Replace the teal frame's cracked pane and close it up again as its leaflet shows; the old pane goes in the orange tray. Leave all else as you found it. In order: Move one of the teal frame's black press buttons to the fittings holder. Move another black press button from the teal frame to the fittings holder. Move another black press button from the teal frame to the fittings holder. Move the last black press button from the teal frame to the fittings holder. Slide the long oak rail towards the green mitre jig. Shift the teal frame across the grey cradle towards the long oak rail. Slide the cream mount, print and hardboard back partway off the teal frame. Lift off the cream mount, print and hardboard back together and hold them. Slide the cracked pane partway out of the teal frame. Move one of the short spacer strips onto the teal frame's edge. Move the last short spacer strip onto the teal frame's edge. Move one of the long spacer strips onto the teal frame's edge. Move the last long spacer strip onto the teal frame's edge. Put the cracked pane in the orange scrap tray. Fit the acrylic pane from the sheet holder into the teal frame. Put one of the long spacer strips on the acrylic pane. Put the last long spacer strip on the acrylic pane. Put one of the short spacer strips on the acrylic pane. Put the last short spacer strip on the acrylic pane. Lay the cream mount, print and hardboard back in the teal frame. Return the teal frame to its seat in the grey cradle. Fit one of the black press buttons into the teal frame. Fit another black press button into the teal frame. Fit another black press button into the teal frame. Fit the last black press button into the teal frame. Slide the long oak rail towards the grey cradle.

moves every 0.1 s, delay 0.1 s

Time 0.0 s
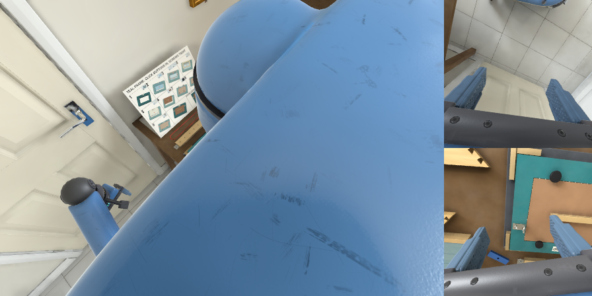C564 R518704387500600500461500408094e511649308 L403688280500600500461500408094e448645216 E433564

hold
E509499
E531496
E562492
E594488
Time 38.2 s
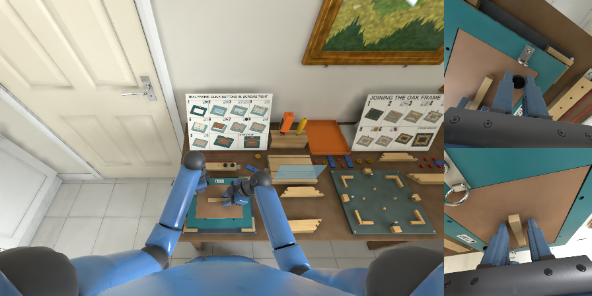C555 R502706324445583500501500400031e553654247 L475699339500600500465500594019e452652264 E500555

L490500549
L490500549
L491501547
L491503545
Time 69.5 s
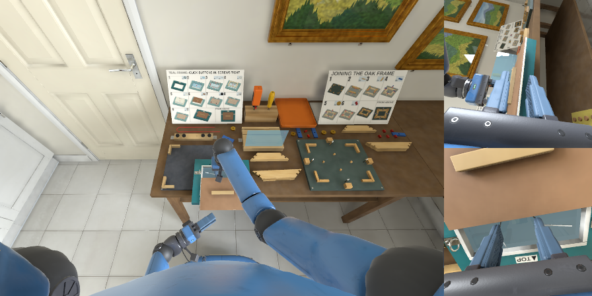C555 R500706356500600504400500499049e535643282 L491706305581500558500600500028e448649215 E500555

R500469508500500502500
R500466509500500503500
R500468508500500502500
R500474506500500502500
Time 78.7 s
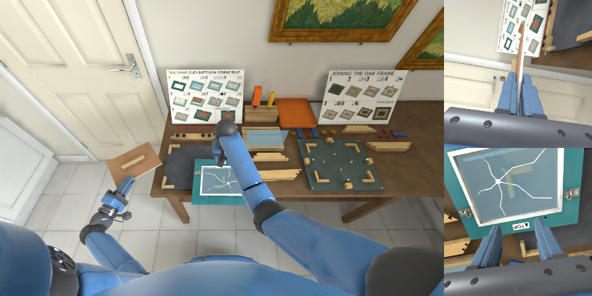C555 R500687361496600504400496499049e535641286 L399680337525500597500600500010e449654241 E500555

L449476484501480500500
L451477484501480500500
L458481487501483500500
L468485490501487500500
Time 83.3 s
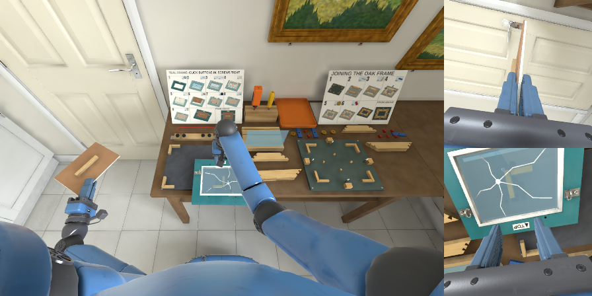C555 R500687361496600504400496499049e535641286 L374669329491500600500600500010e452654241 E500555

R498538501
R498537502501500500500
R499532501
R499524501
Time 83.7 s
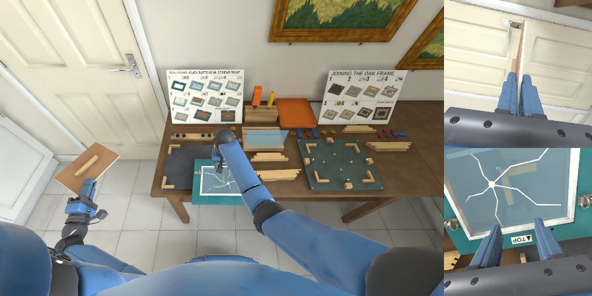C555 R500704362496600504400496499049e535641286 L374669329491500600500600500010e452654241 E500555

R499515501
R500508500
R500505500
R500505500
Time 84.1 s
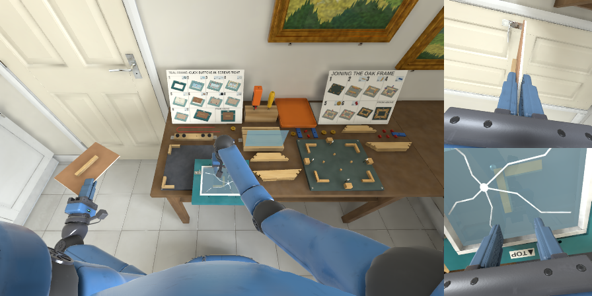C555 R499710362496600504400496499049e534640287 L374669329491500600500600500010e452654241 E500555

R500503498
R500502496
R500502494
R501502493
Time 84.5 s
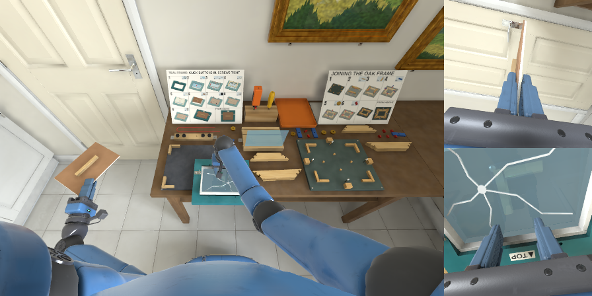C555 R499711361496600505400496499049e534641286 L374669329491500600500600500010e452654241 E500555

R501502493
R501502492
R500502490
R500502488
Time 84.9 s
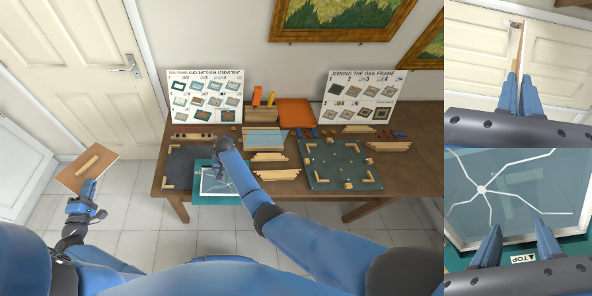C555 R499710359496600505400496499049e535642284 L374669329491500600500600500010e452654241 E500555

R501502487
R501502487
R501502487
R500502487
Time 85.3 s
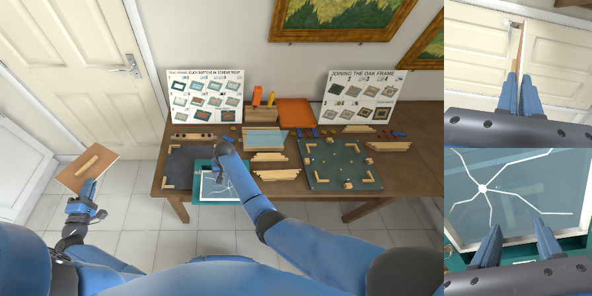C555 R499710354496600505400496499049e537645279 L374669329491500600500600500010e452654241 E500555

R500502487
R501502487
R501502487
R501503487
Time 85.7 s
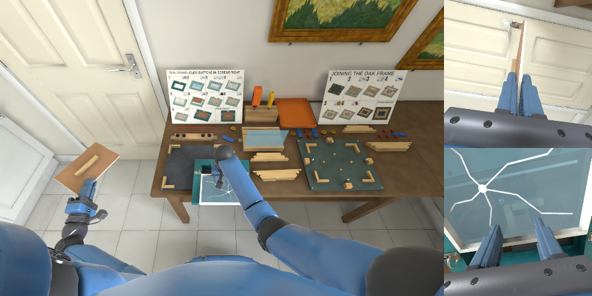C555 R499710350496600505400496499049e538647276 L374669329491500600500600500010e452654241 E500555

R500503487
R500502487
R501497491
R501490496
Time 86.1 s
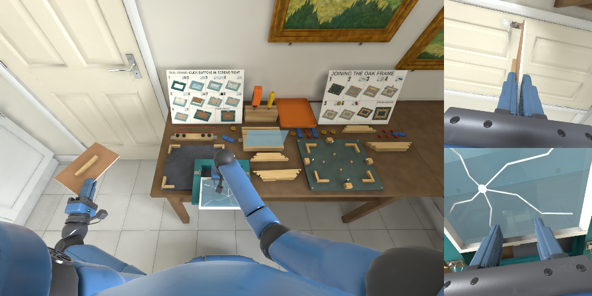C555 R499709345496600505400496499049e539649271 L374669329491500600500600500010e452654241 E500555

R499480498
R496476494499500500500
R482482484497500500500
R468490474495500500500
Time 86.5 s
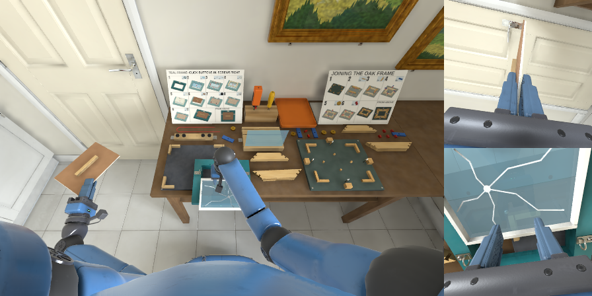C555 R499702343496600504400496499049e539649270 L374669329491500600500600500010e452654240 E500555

R461495469493500500500
R460496468493500500500
R466496473494500500500
R475497480496500500500
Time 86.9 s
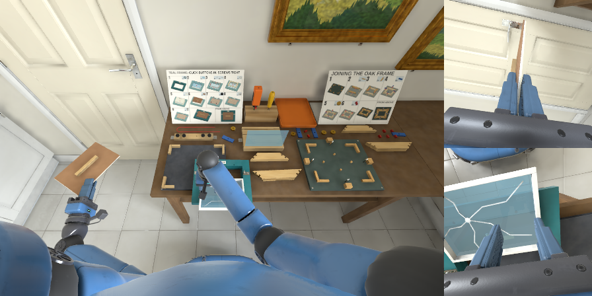C555 R481699329496600494400496499049e532647270 L374669329491500600500600500010e452654241 E500555

R487499489
R496500496
R500499499499500501500
hold
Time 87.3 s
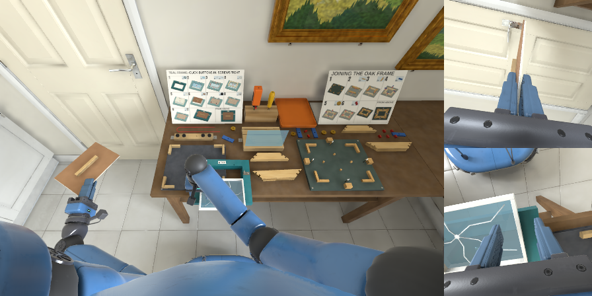C555 R476698324496600492400496499049e531647270 L374669329491500600500600500010e452654241 E500555

hold
R500500500
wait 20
R500500500500500500464
hold
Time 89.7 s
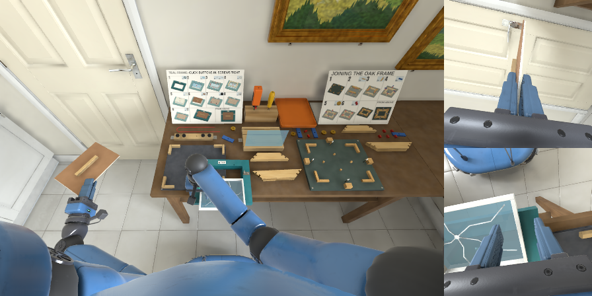C555 R476698325496600491400496499049e531647270 L374669329491500600500600500010e452654241 E500555

hold
hold
hold
hold
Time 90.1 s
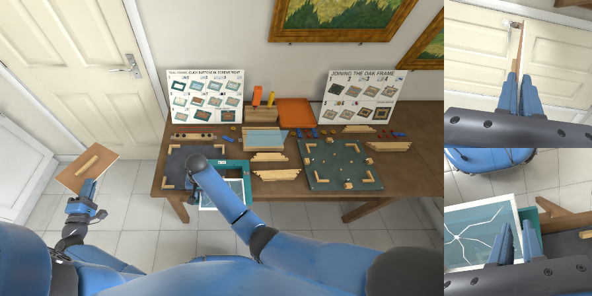C555 R476698325496600491400496499013e531647270 L374669329491500600500600500010e452654241 E500555

R500501499
R501508496
R501514494
R501516495
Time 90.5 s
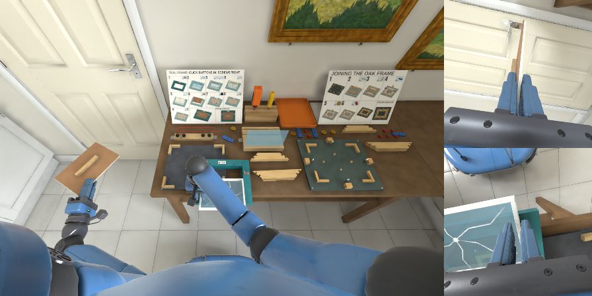C555 R476702323496600491400496499013e532647269 L374669329491500600500600500010e452654241 E500555

R500514497
R500508499
hold
hold
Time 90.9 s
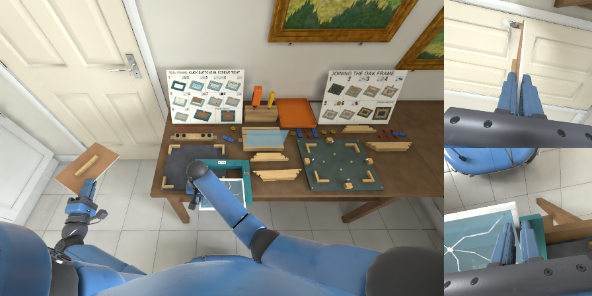C555 R476706323496600491400496499013e532648268 L374669329491500600500600500010e452654241 E500555

R500499500
hold
hold
R500499500
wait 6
R500499500499500500486
hold
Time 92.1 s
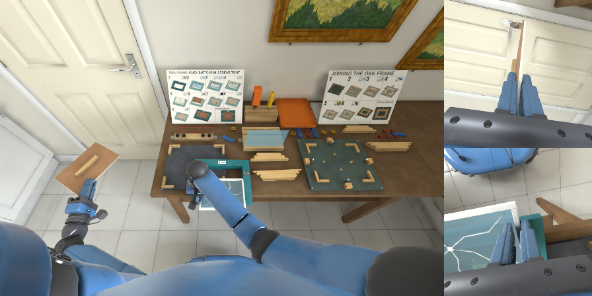C555 R476705323496599491400496499013e532648268 L374669329491500600500600500010e452654241 E500555

hold
R500500499
hold
hold
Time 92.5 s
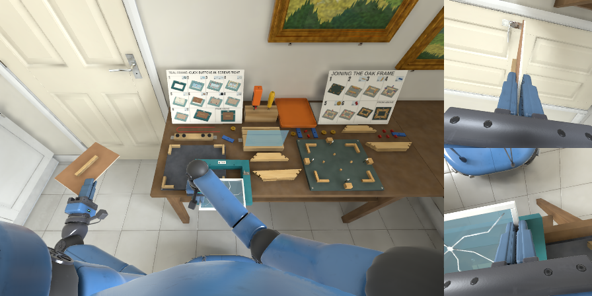C555 R476705323496599490400496499006e532648269 L374669329491500600500600500010e452654241 E500555

hold
R500493501
R499482502
R492482508505500500500
R482494515512500500500
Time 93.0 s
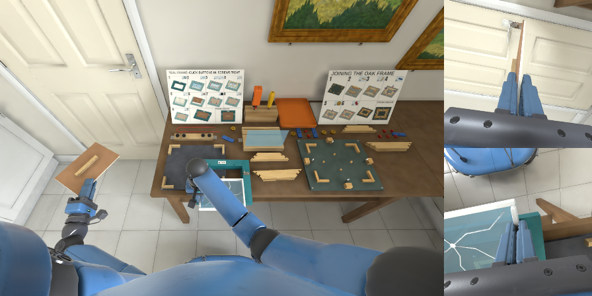C555 R475700324496600492400496499006e531647269 L374669329491500600500600500010e452654241 E500555

R482506513512500499500
R490515507506500500500
R497515503
R500510500
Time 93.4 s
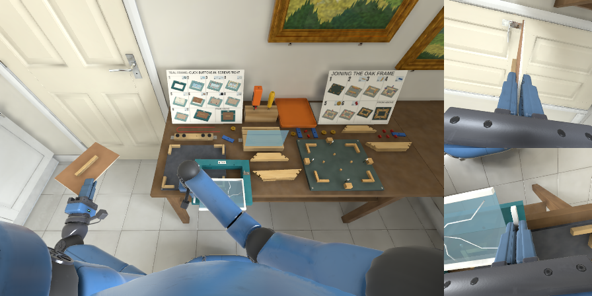C555 R469703328496600504400497499006e528646269 L374669329491500600500600500010e452654241 E500555

R500505500
R500502500
hold
hold
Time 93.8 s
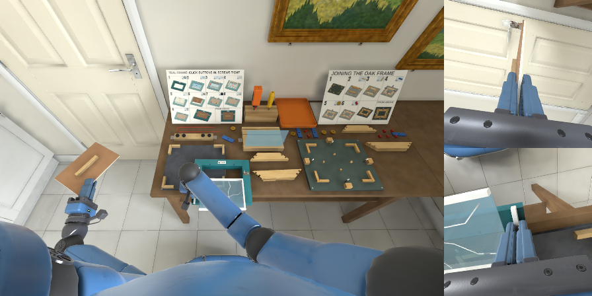C555 R469706328496600504400496499006e528646269 L374669329491500600500600500010e452654241 E500555

hold
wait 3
R500500499500500500510
R500500499500500500508
hold
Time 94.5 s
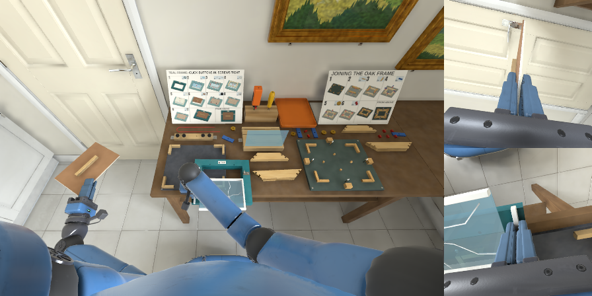C555 R469706328496600504400496499006e528646269 L374669329491500600500600500010e452654241 E500555

hold
hold
hold
R500499500
R501490500
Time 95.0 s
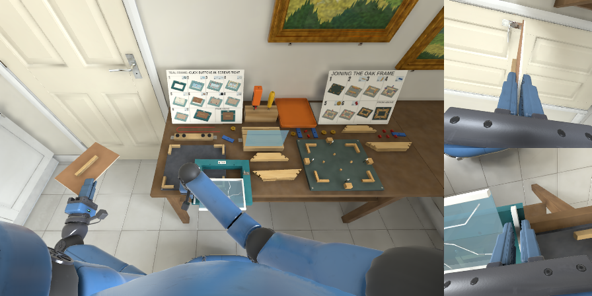C555 R469706328496600504400496499014e528646269 L374669329491500600500600500010e452654241 E500555

R503479499
R514478499
R527485499498500500500
R538493499497500500500
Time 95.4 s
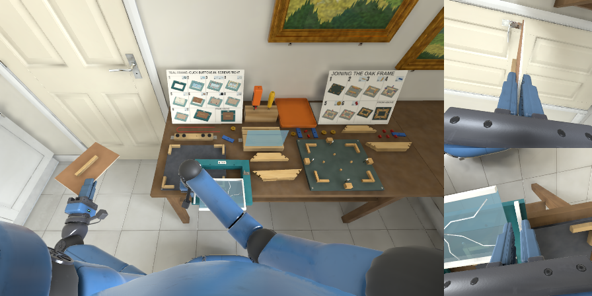C555 R474699328496600504400496499014e532648267 L374669329491500600500600500010e452654241 E500555

R545498500497500499500
R548500500496500499500
R548500500496500500500
R548500500497499500500
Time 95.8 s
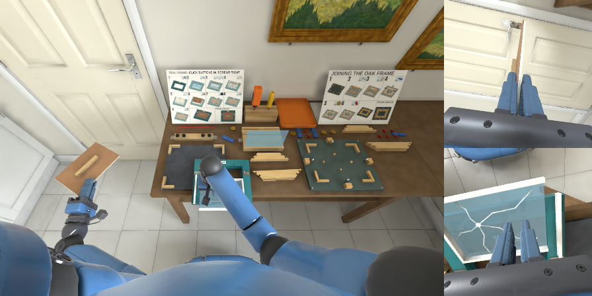C555 R491697328496600499400496499014e539650264 L374669329491500600500600500010e452654241 E500555

R547500500497499499500
R547500500496500499500
R547501500496500499500
R539506499
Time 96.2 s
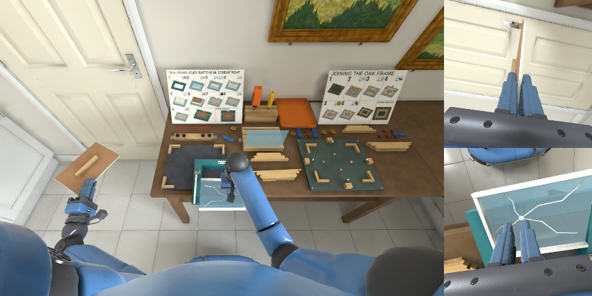C555 R515697328496600493400495498014e548652259 L374669329491500600500600500010e452654241 E500555

R526512499498500499500
R514510499
R505504499
hold
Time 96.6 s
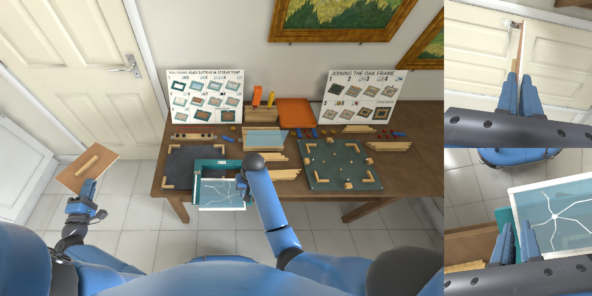C555 R525701327496599490400496498014e550653257 L374669329491500600500600500010e452654241 E500555

hold
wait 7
R500500500
hold
hold
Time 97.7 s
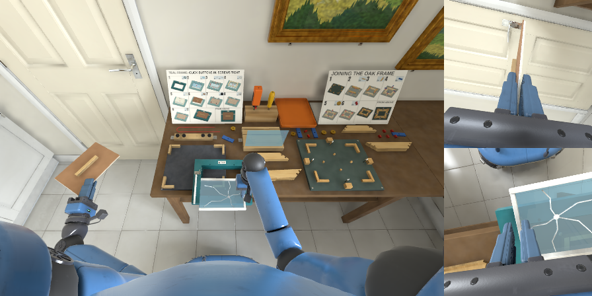C555 R524701328497599491400496498014e550653257 L374669329491500600500600500010e452654241 E500555

R500505500
R499511499
R499513498
R500513499
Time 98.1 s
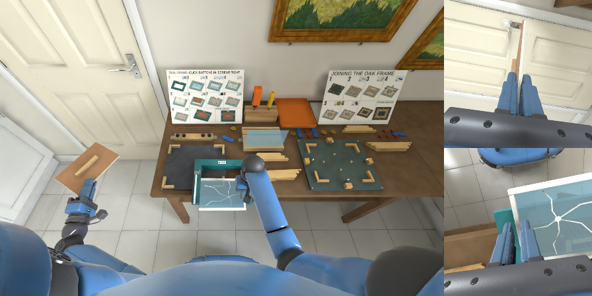C555 R524705327497599491400496498014e550653257 L374669329491500600500600500010e452654241 E500555

R500508499
hold
R500500500
hold
hold
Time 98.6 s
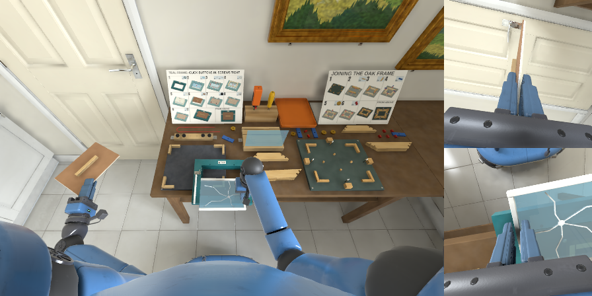C555 R524708327497599491400496498014e550653256 L374669329491500600500600500010e452654241 E500555

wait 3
R500500500500501500486
hold
hold
R501499499
hold
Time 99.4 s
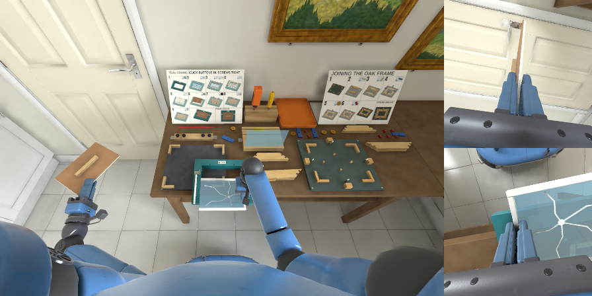C555 R524708327496599491400496499006e550653256 L374669329491500600500600500010e452654241 E500555

R501491501
R502481503
R510484509506500500500
R518496514513500500500
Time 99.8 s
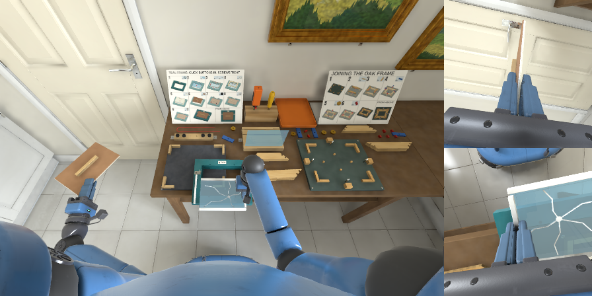C555 R525703328496600491400496499006e550653257 L374669329491500600500600500010e452654241 E500555

R516507512511500500500
R507515506505500500500
R501515502
R500510500
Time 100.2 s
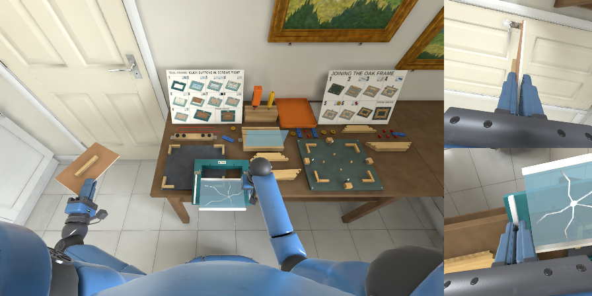C555 R530706333496600504400496499006e551653253 L374669329491500600500600500010e452654241 E500555

R500505500
hold
hold
hold
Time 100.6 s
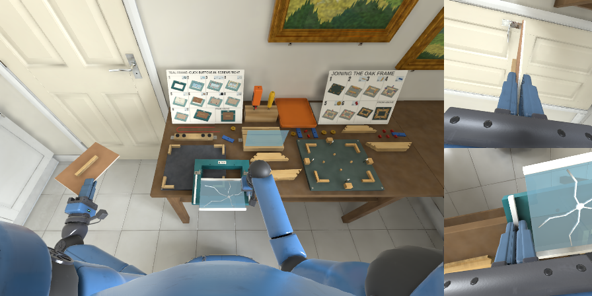C555 R530708333496600504400496499006e552653252 L374669329491500600500600500010e452654241 E500555

hold
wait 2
R500500500500500500510
R500500500500500500508
hold
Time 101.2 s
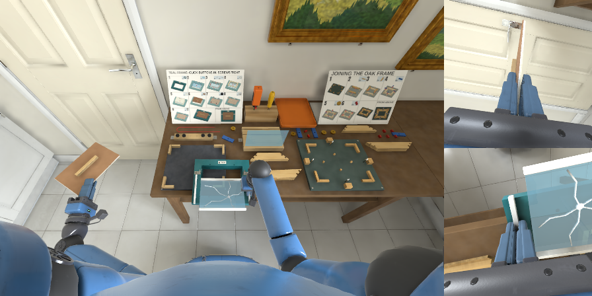C555 R530708333496600504400496499013e552653253 L374669329491500600500600500010e452654241 E500555

hold
R500498500
R500489499
R500478498500501500500
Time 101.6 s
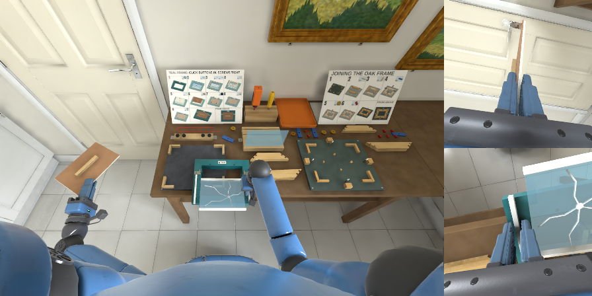C555 R530707333496600504400496499014e552653253 L374669329491500600500600500010e452654241 E500555

R498478496499507500500
R494485493498515500500
R489493491498522500500
R486498489497528499500
